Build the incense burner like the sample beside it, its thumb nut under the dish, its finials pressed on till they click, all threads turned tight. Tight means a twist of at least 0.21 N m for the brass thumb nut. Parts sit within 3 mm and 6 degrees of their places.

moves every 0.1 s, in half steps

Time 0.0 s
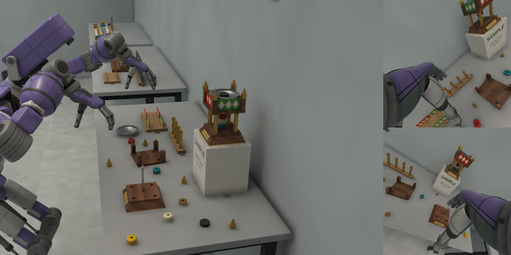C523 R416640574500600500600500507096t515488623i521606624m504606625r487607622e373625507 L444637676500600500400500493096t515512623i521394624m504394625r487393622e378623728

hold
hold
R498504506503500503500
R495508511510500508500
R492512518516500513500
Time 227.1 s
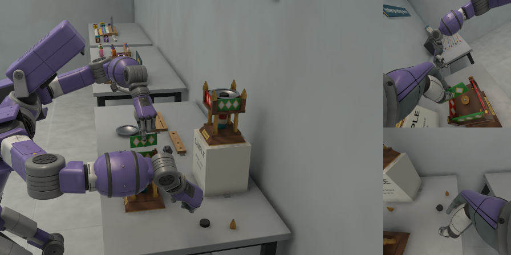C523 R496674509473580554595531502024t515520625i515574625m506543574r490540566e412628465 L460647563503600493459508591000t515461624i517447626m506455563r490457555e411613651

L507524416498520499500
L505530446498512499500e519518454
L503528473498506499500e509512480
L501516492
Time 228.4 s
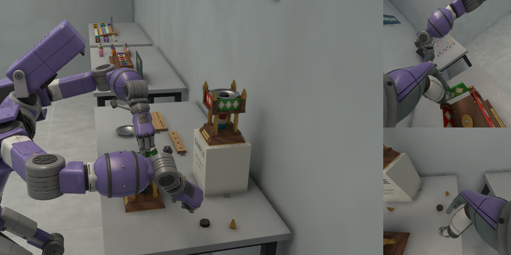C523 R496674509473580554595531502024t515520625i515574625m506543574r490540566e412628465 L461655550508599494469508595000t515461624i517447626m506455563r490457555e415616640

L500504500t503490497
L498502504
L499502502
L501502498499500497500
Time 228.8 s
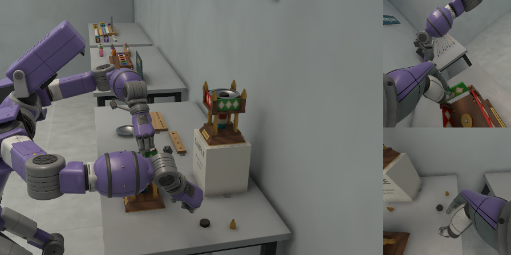C523 R496674510473580554595531502024t515520625i515574625m506543574r490540566e412628465 L461656550509599494469508595000t516461624i517447626m506455563r490457555e415617640

L499502497
L496502500501500498500
hold
hold
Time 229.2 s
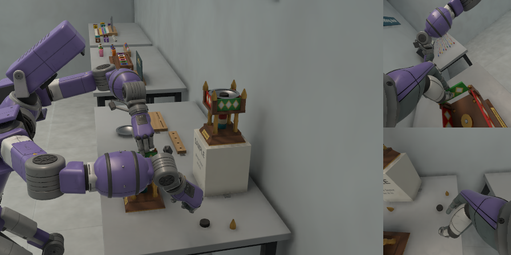C523 R496674510473580554595531502024t515520625i515574625m506543574r490540566e412628465 L461656550510599494469509595000t515461624i517447626m506455563r490457555e415616641

L500496500
L500490500
L500490500
hold
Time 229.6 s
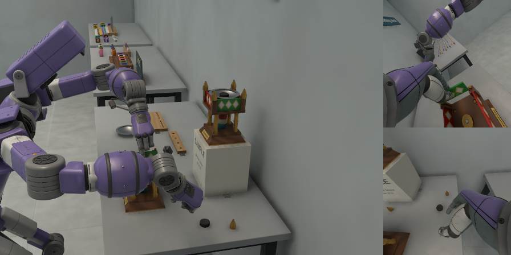C523 R496674510473580554595531502024t515520625i515574625m506543574r490540566e412628465 L461655550510599494469509595000t516461624i517447626m506455563r490457555e415616641

hold
hold
L500500500499502502500
L502502501498504504500
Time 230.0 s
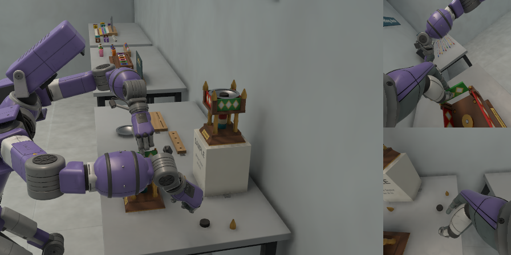C523 R496674510473580554595531502024t515520625i515574625m506543574r490540566e412628465 L461655550509599494470509595000t516461624i517447626m506455563r490457555e415616641

L504504502498506504500
L504504502
L500504500503500499500
L499504497
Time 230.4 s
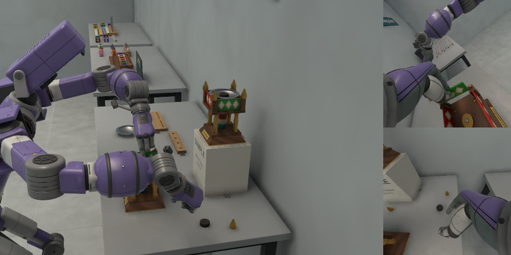C523 R496674510473580554595531502024t515520625i515574625m506543574r490540566e412628465 L461656550508599494471508595000t516461624i517447626m506455563r490457555e415618640

hold
L499502502
L499502502499500497500
L498504499
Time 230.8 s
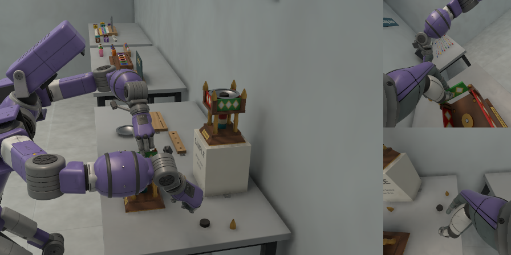C523 R496674510473580554595531502024t515520625i515574625m506543574r490540566e412628465 L461656550510599494471509595000t516461624i517447626m506455563r490457555e415618640

hold
hold
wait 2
L498502499501500503500
L498504499500498504500
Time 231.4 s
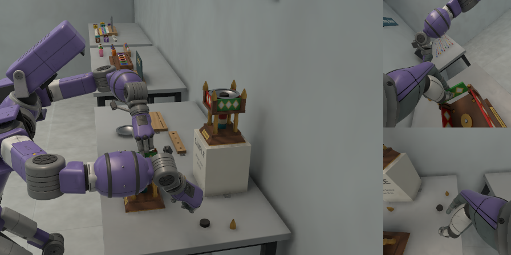C523 R496674510473580554595531502024t515520625i515574625m506543574r490540566e412628465 L461657550508599494471508595000t516461624i517447626m506455563r490457555e415618640

L500504500498498504500
L501502503498500504500
L502500501499502502500
L501500498499502502500
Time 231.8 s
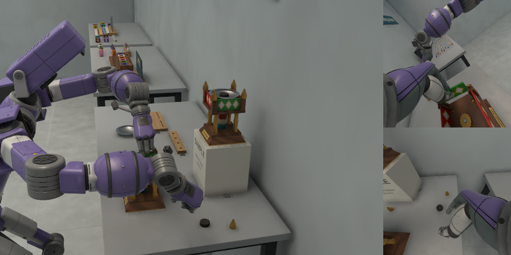C523 R496674510473580554595531502024t515520625i515574625m506543574r490540566e412628465 L461657550506600493471508595000t516461624i517447626m506455563r490457555e416619640

L500502500499498502500
L502504501500498504500
L504506502500500506500
L503506499498502506500
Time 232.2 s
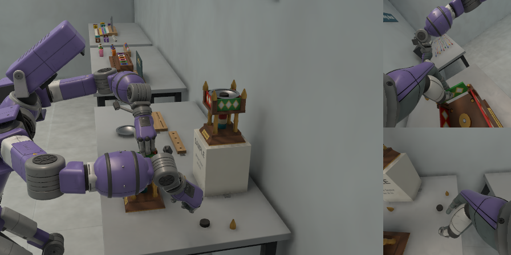C523 R496674510473580554595531502024t515520625i515574625m506543574r490540566e412628465 L461658550503600493470508595000t516461624i517447626m506455563r490457555e416620640

hold
hold
hold
L500512500e502500501
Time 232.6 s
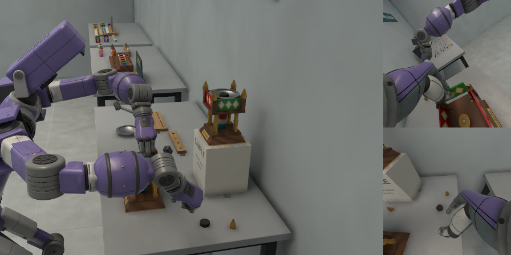C523 R496674510473580554595531502024t515520625i515574625m506543574r490540566e412628465 L461659550502600492471508595000t516461624i517447626m506455563r490457555e416621639

L502524501e501502503
L502532501e501514503
L500532500e500514504
L499528502e500512504
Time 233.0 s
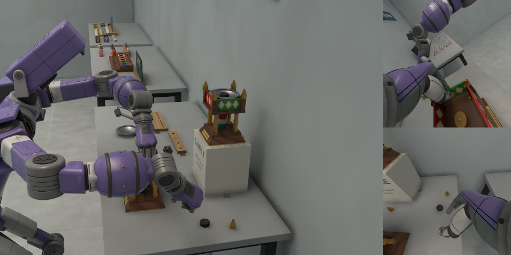C523 R496674510473580554595531502024t515520625i515574625m506543574r490540566e412628465 L461665550502600492471508595000t516461624i517447626m506455563r490457555e416623640

L500522500e502514501
L500512500
hold
hold
hold
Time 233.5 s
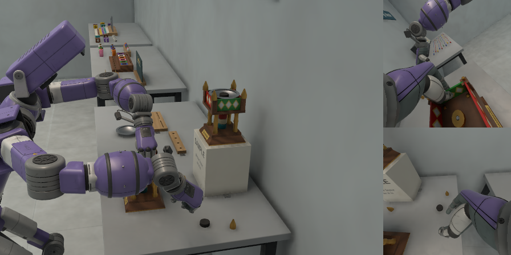C523 R496674510473580554595531502024t515520625i515574625m506543574r490540566e412628465 L461668550502600492471508595000t516461624i517447626m506455563r490457555e417624640

R499484502t500504500i500498500 Lt502492498i501507498
R499466508t500506500i500496500 Lt500497499i500502499
R497450529t500506500i500496500 Lt500501500i500499500
R493442553t500505500i500496500e503472508 Lt500501500
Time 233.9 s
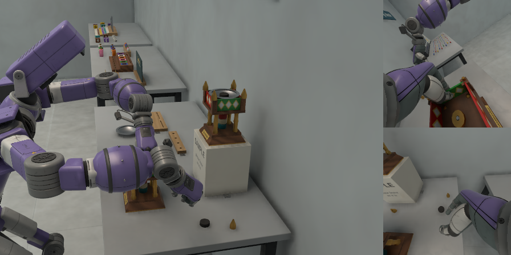C523 R495668512474580554595531502017t515525625i515571625m506543574r490540566e412626466 L461667550502600492471508595000t515463625i517447626m506455563r490457555e417624640

R489450578499502502500i500496500 Lt501501500i500497500
R487468592i500498500 L499496502t501502500i500496500
R485484602500502500500t500506498i501494499m500500498r500500498 L498480504t500505499i499491499m500500502r500501502
R484494604500504500500t500501500i500499500m500501500r500500501 L499462508499496502500t500510500i498484498m500501506r500501505
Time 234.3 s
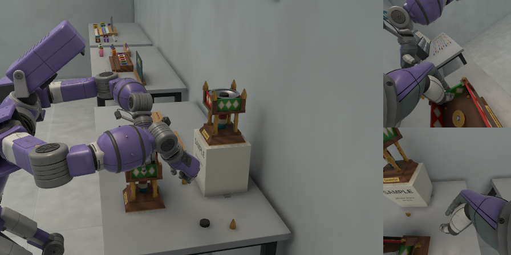C523 R493660531474580554595531500011t515529624i516567625m506543574r490540565e416621469 L461666550502600492471508595001t516466625i517444627m506455563r490457556e416624640

R484502604t500504499i500496499m500500499r500500499e525484528 L498446532496490505500t499508500r500501505
R487508603500502500500t499497501i499501501m500500501r500500501e527482533 L496442557492482508500t500504500i499493500m500500504r500501505
R486512605500504500500e534482543 L494456582489474511500i500500501m500499504r500501505
R485516602e533486544 L492482596488470512500i500502501r500501504
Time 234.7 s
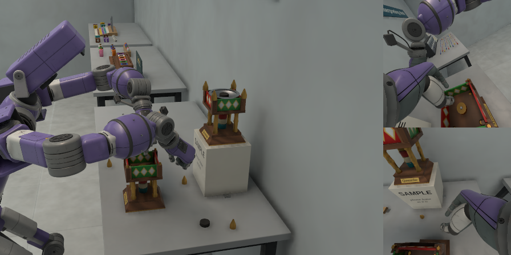C523 R490662554475580555595531497011t515529624i515567626m506543574r490540566e422618477 L460655561498599487458511590014t515473624i515432625m507456570r490459563e412619651

R486520600e536488550 L493502605486468512500m500500502r500501503e447506595
R486522600503504499500e536490554 L491516605485468511500m500500502e439514594
R486524600e535490560 L491524605483468510500
R486526600500504500500e536490569 L490532606484468508500
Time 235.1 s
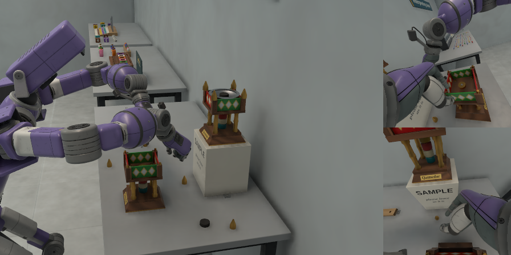C523 R487666576476579556595531496012t515528625i515567626m506543574r490540566e430615489 L458657584495597474436517575013t515473624i515433626m507456573r490460566e399622672

R487526599e534496573 L489538604484468508500m500501501
R486528600500504500500e532498579 L489540604482468507500
R487532599e529502581 L490546602482470506500m500501501
R488532597e523502584 L490550602483470504500
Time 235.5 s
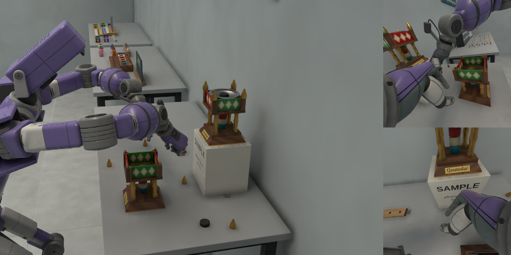C523 R484673598477580556595531494012t515528625i515567626m506543574r490540566e438615506 L456666606498592461419522555013t515473624i515434626m507457574r490460566e382630688

R486532594501504498500 L489548598484470502500
R486536596 L488552597482470501500
R486538596500504500500 L488554597483470499500
R487538592e505522591 L489556593483472499500
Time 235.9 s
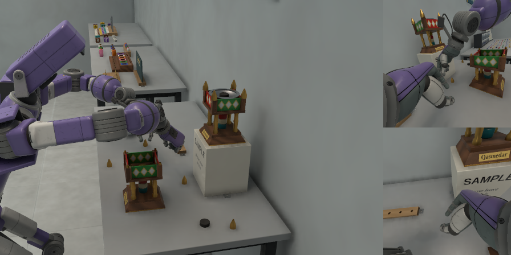C523 R482679617479580556595531492012t515528625i515567626m506543574r490540566e441618525 L454675625506587451410526535013t515473624i515434626m507457574r490460566e364637695

R490540587e500522589 L490560587486472498500
R490540576500502500500 L492556577488476497500
R493534553 L495546554490484498500
R496524531501502498500 L497532529494490498500
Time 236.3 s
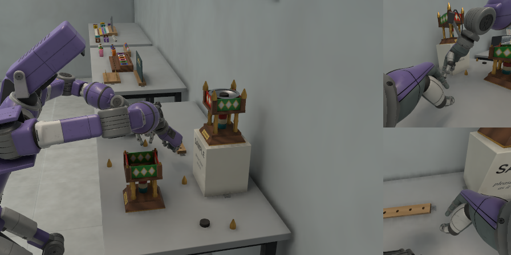C523 R479689636479580556594532490012t515528625i515567626m506543574r490540566e441624542 L453688643518580443406531513013t515473624i515434626m507457574r490460566e353643697

R499514513 L497518512
hold
hold
hold
B501501504
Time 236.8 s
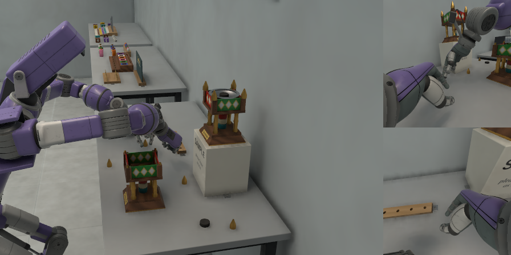C523 R479691638480580557595531490012t515528625i515567626m506543574r490540566e440625544 L453690645520580443406531511013t515473624i515434626m507457574r490460566e352644698

B502504517
B503508534
R498500504 B504511549
B505514559
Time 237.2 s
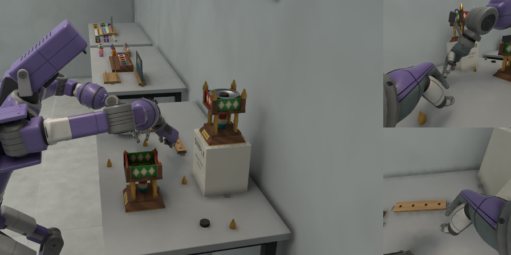C523 R472691654475580555595531499012t515528625i515567626m506543574r490540566e443625557 L446690659525580446405531502013t515473624i515434626m507457574r490460566e340644702

B506515564
B506515566
B505513561
B504511549
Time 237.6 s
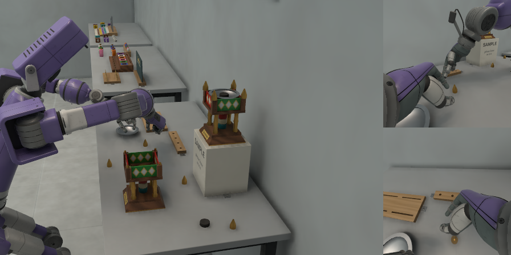C523 R454691686465580549594531517012t515528625i515567626m506543574r490540566e443625585 L427690686535580451406531484013t515473624i515434626m507457574r490460566e315644708

L501500498 B503508534
B502503516
hold
hold
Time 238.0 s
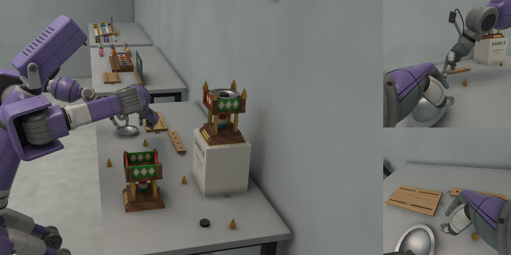C523 R447691696462580546592531523012t515528625i515567626m506543574r490540566e443625595 L420690694538580454408531478013t515473624i515434626m507457574r490460566e307644708

hold
hold
hold
hold
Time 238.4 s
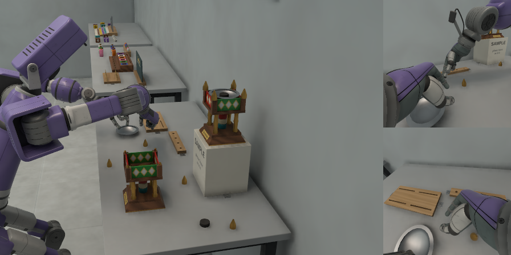C523 R447691695462580547592531523012t515528625i515567626m506543574r490540566e443625594 L420690693538580454408531478013t515473624i515434626m507457574r490460566e307644708

R494502510500498500500 L491504511500496500500
R485504524500496500500 L478508527500492500500
R471508542500492500500 L464514544500486500500
R463512556500488500500 L459516552500484500500
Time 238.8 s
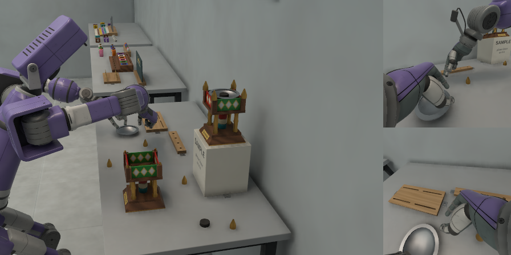C523 R444691700460580545592531526012t515528625i515567626m506543574r490540566e440627599 L416692699541580456409531472013t515473624i515434626m507457574r490460566e303644707

R458514563500486500500 L464514545500486500500
R463512558500488500500e456544547 L476510531498490499500
R473508543502492501500e466542534 L489504515
R485508526e477530523 L498502506
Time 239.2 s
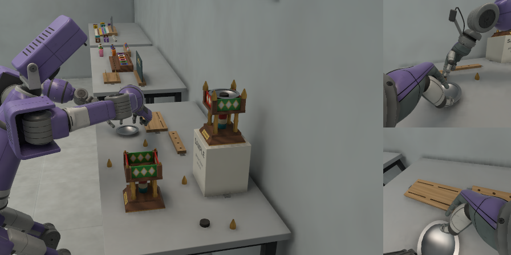C523 R436694712456580541589531534012t515528625i515567626m506543574r490540566e431636609 L410694706544579459412531465013t515473624i515434626m507457574r490460566e298643706

R493504512501498498500
L500500500
hold
hold
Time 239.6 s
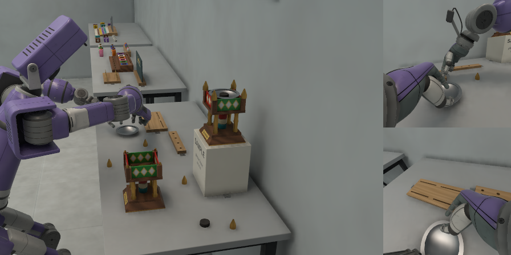C523 R435694714456580541589531535012t515528625i515567626m506543574r490540566e430638610 L410694706544580459412531465013t515473624i515434626m507457574r490460566e298643706

R500510500 L500510500
R500520500 L499522497
R500532500e496532500 L499532497
R502536501e494540500 L500536500
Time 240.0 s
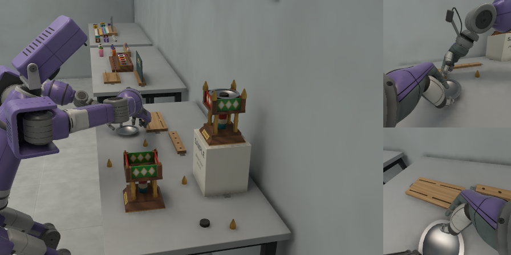C523 R435698714456580541589531535012t515528625i515567626m506543574r490540566e429641610 L410698706544580459412531465013t515473624i515434626m507457574r490460566e298645706

R500532500e493532501 L500532500
R499522502e494522500 L500524500
R500512500
L500504500
